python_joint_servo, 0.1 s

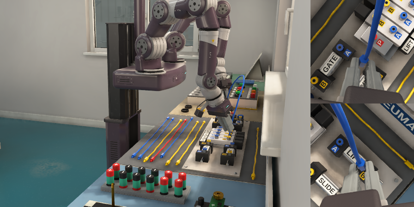R joints 23 31 38 111 -62 -29 -15, 397 -226 154, 37 31 -88, 79 -60 12, 12. L joints 23 28 43 118 -63 -32 -26, 339 195 154, 29 -38 -88, -88 -46 -9, 12. Torso joints 838. Base. Camera 519 -1537 559, -30 92 -23, 95 31 0
right.servo_j([0.398, 0.545, 0.663, 1.942, -1.086, -0.509, -0.270])
right.gripper.move(0.012)
left.servo_j([0.406, 0.482, 0.745, 2.053, -1.099, -0.551, -0.455])
left.gripper.move(0.012)
torso.move(0.838)
base.move(0.000, 0.000, 0.000)

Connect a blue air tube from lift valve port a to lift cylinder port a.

right.servo_j([0.437, 0.591, 0.744, 1.934, -1.053, -0.703, -0.307])
right.gripper.move(0.000)
left.servo_j([0.390, 0.533, 0.865, 2.038, -1.039, -0.763, -0.510])
left.gripper.move(0.000)
